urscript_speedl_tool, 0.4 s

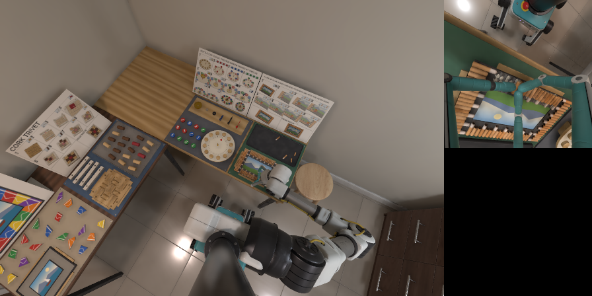R 203 1183 254, -22 97 12, -85 -24 46, 3, tips 0 -11 167, 6 4 167, -5 4 168. Camera 1179, 0 93 36, 100 0 0

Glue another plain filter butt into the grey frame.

speedl(in_tool([-0.002, 0.001, 0.003, 0.00, 0.00, 0.00]), a=5)
rq_move(255)
set_thumb([0.000, 0.000, 0.000])
set_index([0.000, 0.000, 0.000])
set_middle([0.000, 0.000, 0.000])
